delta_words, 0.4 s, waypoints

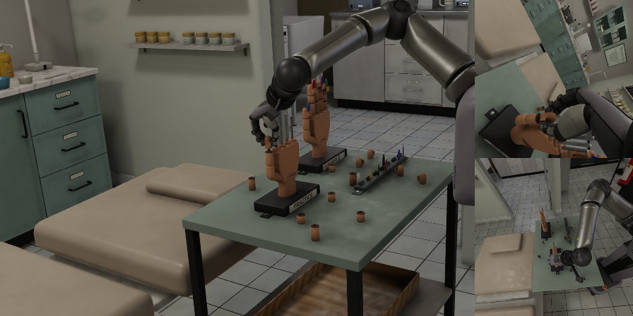R 38 426 1393, 14 97 21, -75 -4 66, 14, tips 13 24 104, 20 50 105, 5 51 105, -9 36 47. Base. Camera 1468, -3 31 95, 100 8 0

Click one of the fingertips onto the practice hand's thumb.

R right 4 down 30 away 2 tipaway 0 close 14t503527489i498487495m499487494r500500500 B500500500
